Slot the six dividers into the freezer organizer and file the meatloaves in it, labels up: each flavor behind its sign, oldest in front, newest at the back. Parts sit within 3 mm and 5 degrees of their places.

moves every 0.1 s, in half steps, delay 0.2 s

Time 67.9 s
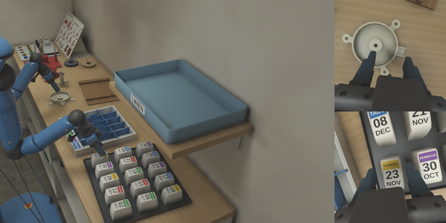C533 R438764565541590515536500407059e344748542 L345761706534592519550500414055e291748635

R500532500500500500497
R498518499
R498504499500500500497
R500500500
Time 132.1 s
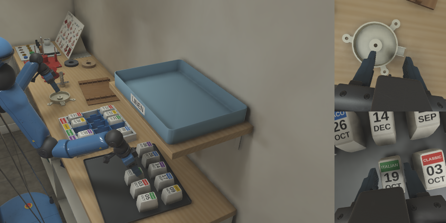C533 R482770538540590517540499408052e383741538 L345761705534592519550500414055e291748635

hold
R500498500500500500497
hold
hold
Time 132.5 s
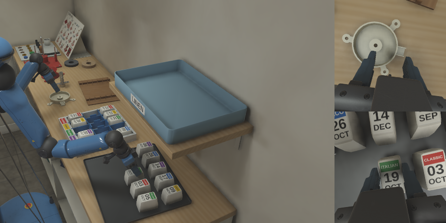C533 R482770538540590517540500408046e382741538 L345761705534592519550500414055e291748635

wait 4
R500496500
hold
hold
hold
R498468499
R497438501
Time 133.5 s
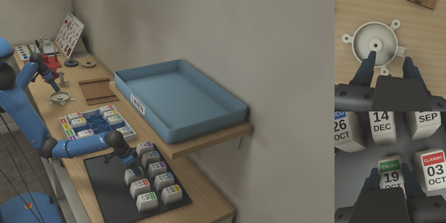C533 R482770538540590517540500408045e383741538 L345761705534592519550500414055e291748635

R497416505
R491412515
R473440544500498500500
R457474574
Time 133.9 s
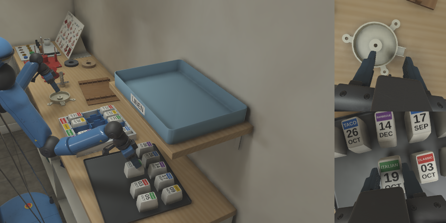C533 R481756539540590517540499408045e386739538 L345761705534592519550500414055e291748635

R446494589500498500500
R445498590500496500500
R446500589
R447502587502496501500
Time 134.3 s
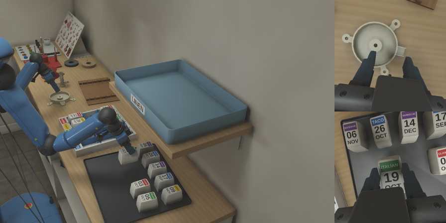C533 R472751555540590517542499409045e382741543 L345761705534592519550500414055e291748635

R447502587
R447500587500496500500
R447500587
R448500588
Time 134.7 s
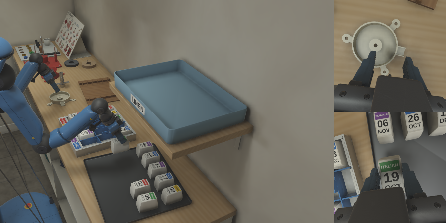C533 R460751575539590519544500410045e374744549 L345761705534592519550500414055e291748635

R447502590502496501500
R446502589
R447500587501496498500
R447500587501496498500
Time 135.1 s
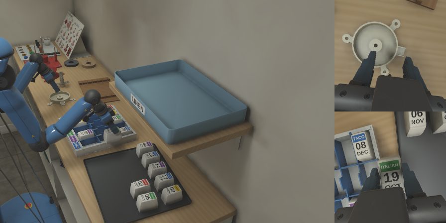C533 R448752595539590519546500411045e368745553 L345761706534592519550500414055e291748635

R447500587502496501500
R447500587
R448502588500496500500
R450502586500496500500
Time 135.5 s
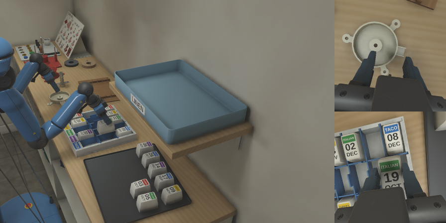C533 R436752614539590521548500412045e364745558 L345761705534592519550500414055e291748635

R454500575
R463498557502498501500
R480498530
R495498509
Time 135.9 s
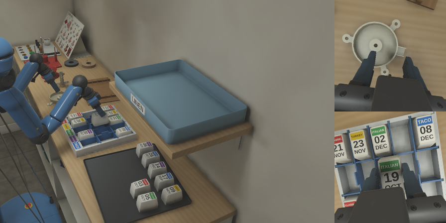C533 R426753632538590521549500413045e363744565 L345761706534592519550500414055e291748635

R500498500
hold
hold
hold
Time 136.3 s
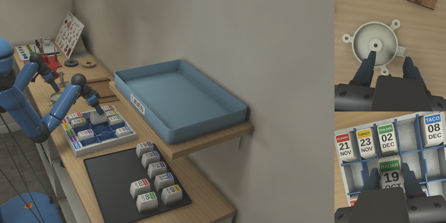C533 R424753635538590522550500413045e363743567 L345761705534592519550500414055e291748635

R498520499
R498542499500498500500
R499556497
R499560497
R498548499
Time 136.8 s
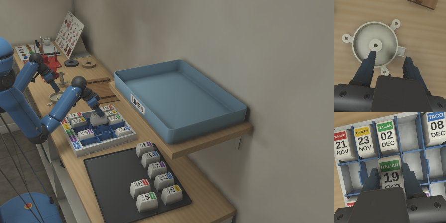C533 R424758635538590522550500413045e362744565 L345761706534592519550500414055e291748635

R500530500
R498514499
hold
R500498500
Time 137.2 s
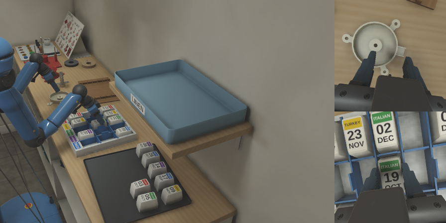C533 R424769635538590522550500414045e359746561 L345761705534592519550500414055e291748635

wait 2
R500496500
R502496501
hold
R500500500500500500506
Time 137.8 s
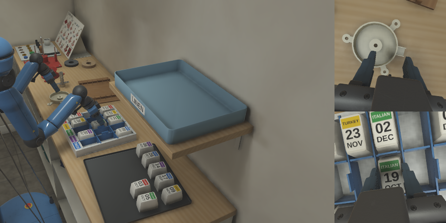C533 R424769635537590522550500414045e359746561 L345761705534592519550500414055e291748635

hold
hold
hold
R501496498
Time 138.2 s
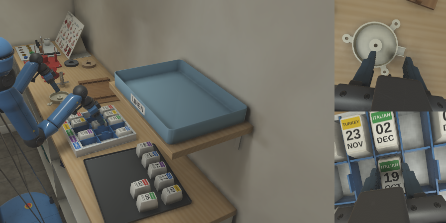C533 R425769635537590522550500414045e359746561 L345761705534592519550500414055e291748635

R506474494
R517454487500502500506
R547464470499502497500
R575484450501504494500
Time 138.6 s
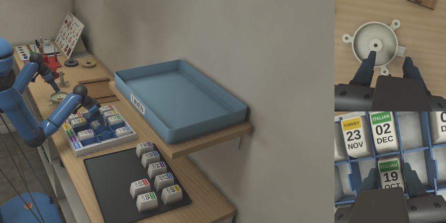C533 R425767634538590522550500414051e360745562 L345761705534592519550500414055e291748635

R589498439503504495500
R589502439503504495500
R589502439503504495500
R589502439503504495500
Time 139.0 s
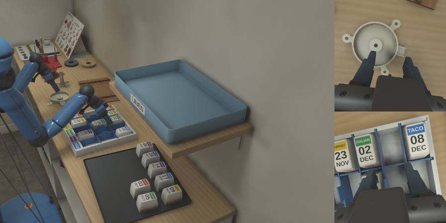C533 R440762625541589522548500412057e364745561 L345761706534592519550500414055e291748635

R588500441501506494500
R588502441501506494500
R589502439501504494500
R589502439503504495500
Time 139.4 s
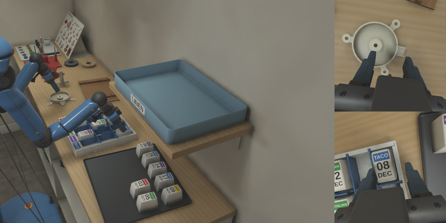C533 R459763611545587523545500411057e371744559 L345761705534592519550500414055e291748635

R589502439503504495500
R585502442501504494500
R574500449501504494500
R557500460500504496500
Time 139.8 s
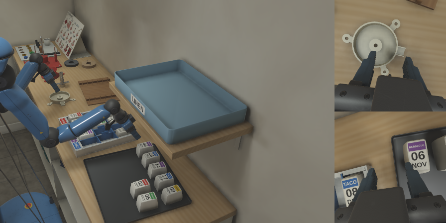C533 R479763598548584523543500410057e381741556 L345761705534592519550500414055e291748635

R532498478
hold
R500498500
hold
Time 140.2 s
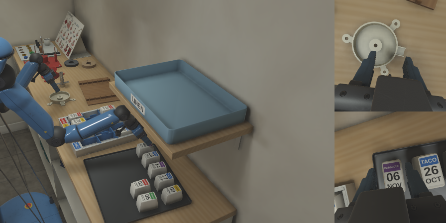C533 R492764589551583522541500409057e388737555 L345761705534592519550500414055e291748635

hold
hold
R499502502
hold
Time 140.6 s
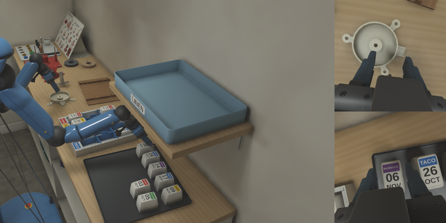C533 R492764589551583522540499409057e388737555 L345761705534592519550500414055e291748635

hold
hold
R498510499501500498497
R498522499
R498528499
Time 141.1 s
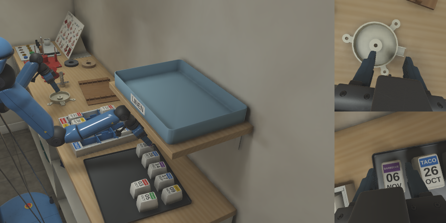C533 R492764589551583522540499409057e388737555 L345761705534592519550500414055e291748635

R498526499
R498516499
R498504499500500500497
hold
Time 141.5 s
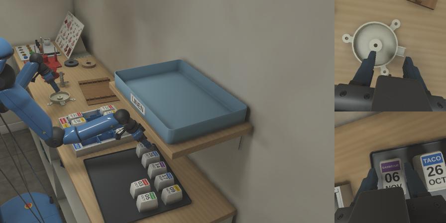C533 R492769589552582523540500409054e386738554 L345761705534592519550500414055e291748635

R498498499500500500497
hold
R500500500500500500497
hold
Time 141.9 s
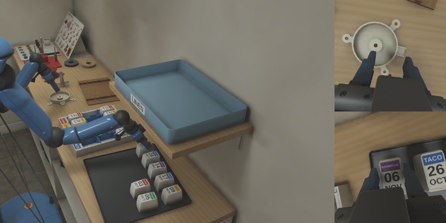C533 R492770589552582523540500409048e386739554 L345761705534592519550500414055e291748635

R500500500500500500497
hold
hold
hold
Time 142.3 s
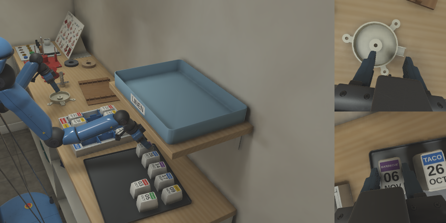C533 R492770589552582523540500409045e386739554 L345761705534592519550500414055e291748635

R500470500
R499440502
R495414504
R482410510
R451438526500498500500
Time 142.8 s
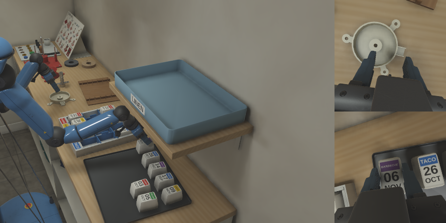C533 R491762589552582523540500409045e387738554 L345761705534592519550500414055e291748635

R420476543500496500500
R408496551500494500500
R406500550500494500500
R406502550
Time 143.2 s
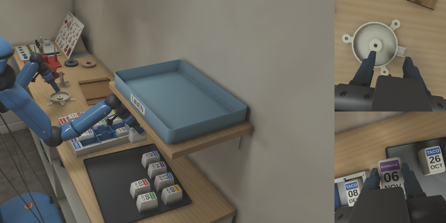C533 R479751596552582524542499409045e384739556 L345761705534592519550500414055e291748635

R406504550502496501500
R408504551502494501500
R409502550500494500500
R406502550500494500500
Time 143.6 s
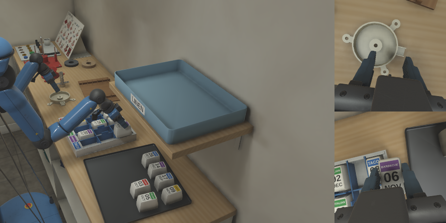C533 R458752607550582526545500411045e371744557 L345761705534592519550500414055e291748635

R409502550500494500500
R420502543
R438502532500496500500
R465502519
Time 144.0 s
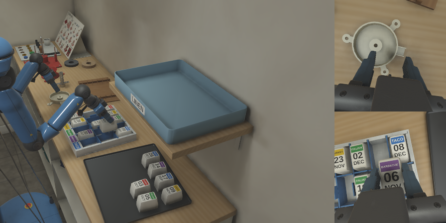C533 R438752618550582527549499413045e360746556 L345761706534592519550500414055e291748635

hold
hold
hold
hold
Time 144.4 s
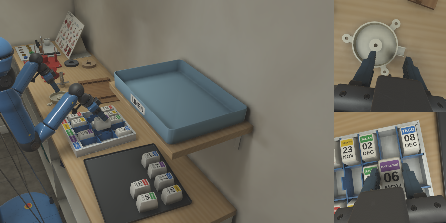C533 R432753621549582528550499413045e357747555 L345761705534592519550500414055e291748635

hold
R500518500
R500540500
R498556499
R498560499
